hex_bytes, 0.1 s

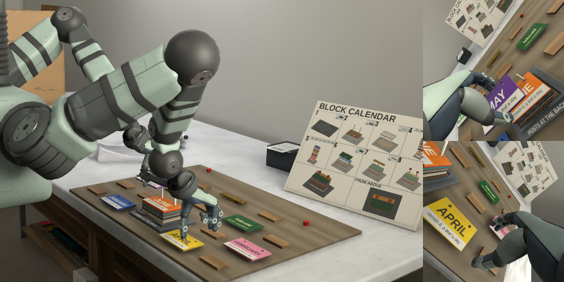R -11 498 1156, 1 100 0, 79 -1 62, 66, tips 12 0 104, 20 78 105, 6 79 105, -8 34 55. L -123 458 1372, 1 100 1, -79 1 -62, 54, tips 13 -5 104, 20 -72 105, 5 -72 105, -8 -35 49. Base. Camera 566, 1 25 97, 100 -4 0

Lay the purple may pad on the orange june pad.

8008008008008008002DB8008008008008008008008008008008008008018057FA800800800822800800800800800800800800800800800800800800800
